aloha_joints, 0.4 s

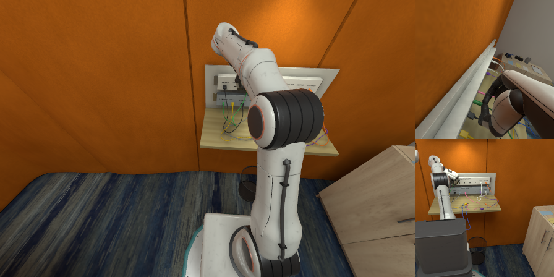R joints -14 22 69 -72 104 80, 710 4 1044, 28 -1 -96, -3 -100 0, 0, tips 24 57 154, 26 77 158, 9 63 89, -14 61 80, -31 59 73. Torso joints 353. Base. Camera 16 162 1418, 67 4 -74, 7 -100 0
[-0.241, 0.388, 1.201, -1.264, 1.817, 1.399, 0.00, 0.024, 0.057, 0.154, 0.026, 0.077, 0.158, 0.009, 0.063, 0.089, -0.014, 0.061, 0.080, -0.031, 0.059, 0.073, 0.353, 0.000, 0.000, 0.000]

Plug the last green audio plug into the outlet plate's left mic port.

[-0.243, 0.377, 1.215, -1.263, 1.802, 1.402, 0.00, 0.025, 0.061, 0.152, 0.027, 0.071, 0.155, 0.009, 0.064, 0.089, -0.014, 0.062, 0.079, -0.031, 0.059, 0.072, 0.354, 0.001, 0.000, 0.000]
